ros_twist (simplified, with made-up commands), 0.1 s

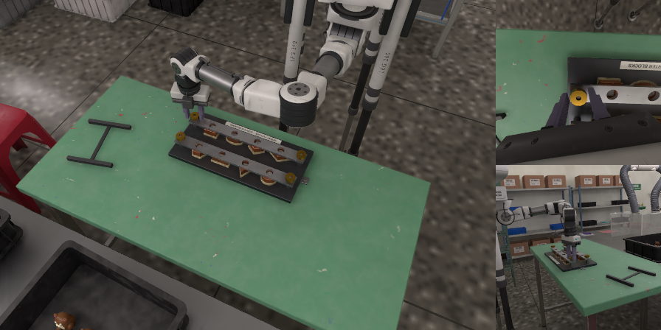R 430 -436 66, -2 0 -100, -2 100 0, 36. Base. Camera 1264 -103 1023, -57 -11 -81, -19 98 0

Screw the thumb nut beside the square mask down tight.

twist: {linear: {x: 0.000, y: 0.000, z: 0.000}, angular: {x: 0.05, y: -0.04, z: 2.09}}
gripper: {position: 0.036}
cmd_vel: {linear: {x: 0.000, y: 0.000}, angular: {z: 0.00}}
